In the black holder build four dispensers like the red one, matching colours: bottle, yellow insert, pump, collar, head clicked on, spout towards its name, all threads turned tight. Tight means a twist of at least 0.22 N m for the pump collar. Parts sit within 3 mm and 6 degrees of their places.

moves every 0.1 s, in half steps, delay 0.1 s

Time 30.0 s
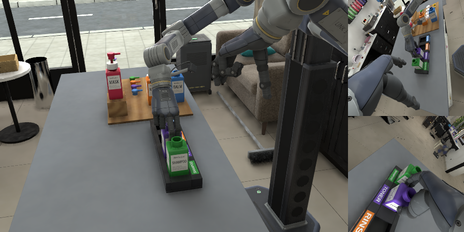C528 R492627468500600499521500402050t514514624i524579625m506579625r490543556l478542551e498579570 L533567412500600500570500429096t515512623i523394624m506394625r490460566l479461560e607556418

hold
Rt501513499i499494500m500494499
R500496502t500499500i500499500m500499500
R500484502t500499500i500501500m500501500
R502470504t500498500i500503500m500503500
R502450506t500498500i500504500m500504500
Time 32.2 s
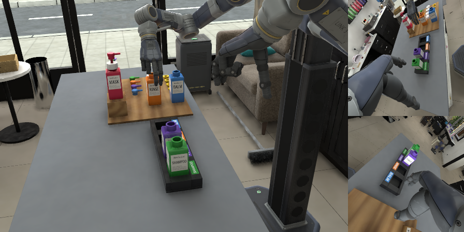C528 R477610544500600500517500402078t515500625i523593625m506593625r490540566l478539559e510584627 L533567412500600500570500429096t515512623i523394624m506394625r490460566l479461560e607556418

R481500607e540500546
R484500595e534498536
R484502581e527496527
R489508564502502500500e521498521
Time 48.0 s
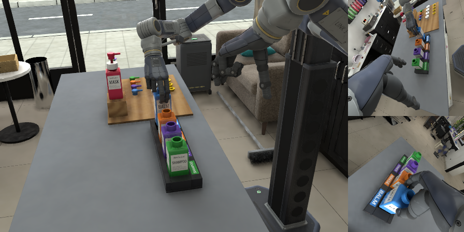C528 R484616511500600500523500403050t515508624i524574625m506573626r490542556l478542551e500584606 L533567412500600500570500429096t515512623i523394624m506394625r490460566l479461560e607556418

R502514500498500500500
R504514502
R502520504
R502526502500500502500
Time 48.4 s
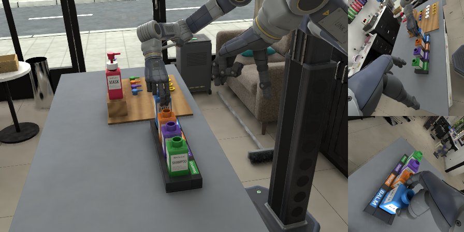C528 R484619511500600499523499403050t515508624i524574625m506573626r490542556l478542551e501586607 L533567412500600500570500429096t515512623i523394624m506394625r490460566l479461560e607556418

R502528502
R502524502
R500520502
R500514504
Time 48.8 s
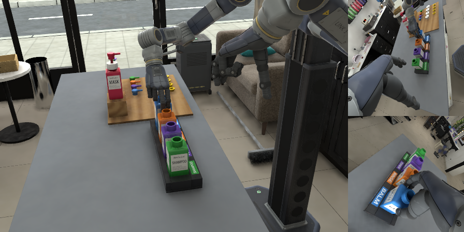C528 R484625511499600499523499403050t515508624i524574625m506573626r490542556l478542551e503589607 L533567412500600500570500429096t515512623i523394624m506394625r490460566l479461560e607556418

R502506504
R502502502
hold
hold
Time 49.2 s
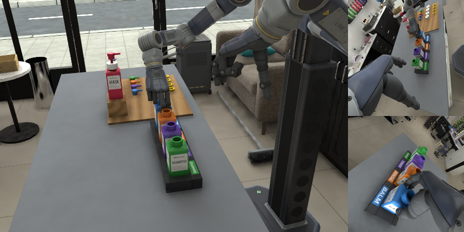C528 R484627511499600499523499403050t515508624i524574625m506573626r490542556l478542551e504590607 L533567412500600500570500429096t515512623i523394624m506394625r490460566l479461560e607556418

R502498502t501520498i499491498m500490497r500501500
R502494502t500507500i500497500m500497499
R502484502t500499500i500501500m500501500r500499500e492488502
R502472504t500498500i500502500m500502500r500499500
R502454504t500497500i500503500m500503500
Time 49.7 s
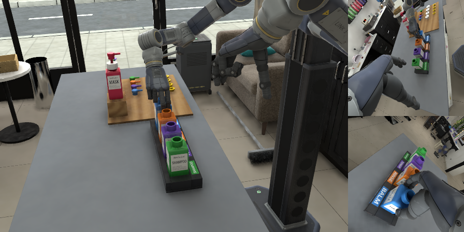C528 R484625511499600499523499403054t515506624i524575626m506575626r490542556l478542551e503589607 L532567412500600500570500429096t515512623i523394624m506394625r490460566l479461560e607556418

R502442510t500496500i500504500m500504500
R502442538t500495500i500511500m500512500r500500503l500498503
R505454572500502500500t500499500r500499503l501497505e512492553
R506472592500506500500t500503500m500507499r500499507l500499503e529504569
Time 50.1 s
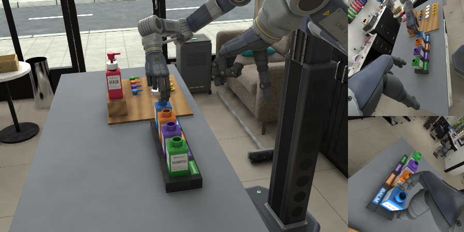C528 R484614516499600499522499403067t515502624i524584626m506584626r490541558l478541552e501585609 L533567412500600500570500429096t515512623i523394624m506394625r490460566l479461560e607556418

R507492600500508498500t500504500l501499505e547516572
R509514603500510498500t500503500r500500504e563526569
R507528598502512498500t500502500r500500502l501499504e573530563
R505534596502514500500r500500502e579530556
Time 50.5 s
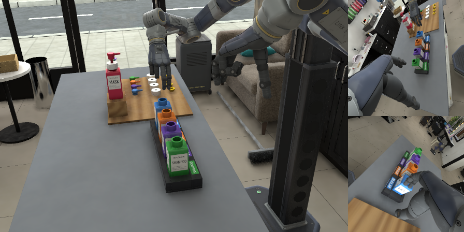C528 R486614538499600499516499401067t515505624i524587626m506588625r490540564l479539558e512588625 L533567413500600500570500429096t515512623i523394624m506394625r490460566l479461560e607556418

R505536596502516500500e584528550
R507538596500516498500e588526542
R507536596500516498500
R505536596502516500500
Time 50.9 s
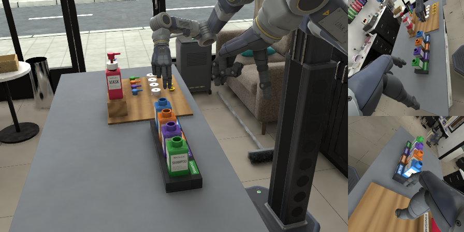C528 R487622558500600499504499400066t515506624i524587626m506588625r490540566l479539560e531595636 L533567412500600500570500429096t515512623i523394624m506394625r490460566l479461560e607556418

R505536596502516500500
R505536596502514498500
R505536596502514498500e569502513
R507538596500512500500e564498511
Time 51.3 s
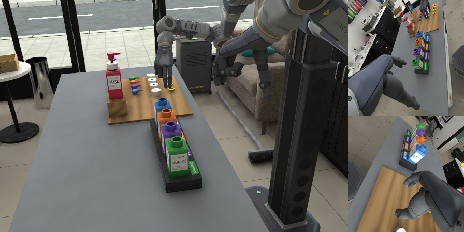C528 R488630579500600500492500400066t515506624i524587626m506588625r490540566l479539560e550599640 L533567412500600500570500429096t515512623i523394624m506394625r490460566l479461560e606556418

R508536594500510500500
R506532586502508500500
R505528572
R503526554500502500500
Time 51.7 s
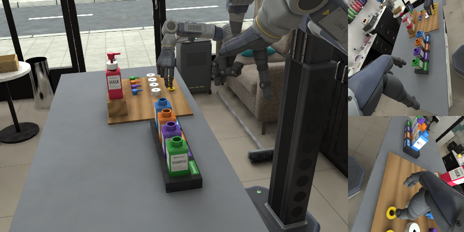C528 R489637599499600500485500401066t515506624i524587626m506588625r490540566l479539560e562599641 L533567413500600500570500429096t515512623i523394624m506394625r490460566l479461560e606556418

R502522540
R503516526
R503512516
hold
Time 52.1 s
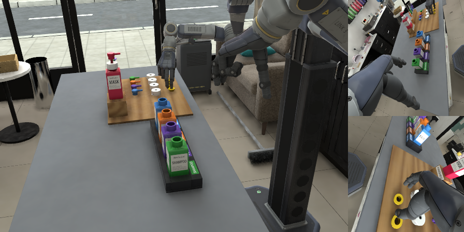C528 R489642606499600499484499401066t515506624i524587626m506588625r490540566l479539560e565598641 L532567413500600500570500429096t515512623i523394624m506394625r490460566l479461560e606556418

R502502502
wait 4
R500500500
hold
hold
